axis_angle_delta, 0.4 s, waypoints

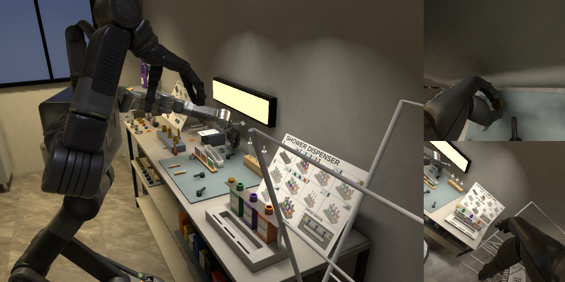R 322 -342 548, 0 0 -100, 89 45 0, 96, tips 15 -12 123, 21 106 124, 4 106 125, -13 107 122, -28 104 102. L 570 557 51, 0 0 -100, -53 -85 0, 19, tips 15 -28 124, 24 -63 126, 6 -62 125, -9 -41 57, -22 -41 52. Base. Camera 380 -1049 736, 4 93 -37, 100 -5 -2

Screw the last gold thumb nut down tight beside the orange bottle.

right position: 0.0 0.0 0.0; rotation: 0.97 -0.22 -0.03 0.1; thumb: 0.0 0.0 0.0
left position: -1.7 -5.6 2.6; rotation: 0.09 -0.24 -0.97 2.0; gripper: 0.4; thumb: 0.1 -0.9 -0.2; index: -0.1 0.6 -0.1; middle: 0.0 0.4 -0.1; ring: -0.1 -0.2 -0.1; little: 0.0 0.0 0.0
base: 0.0 0.0 0.0
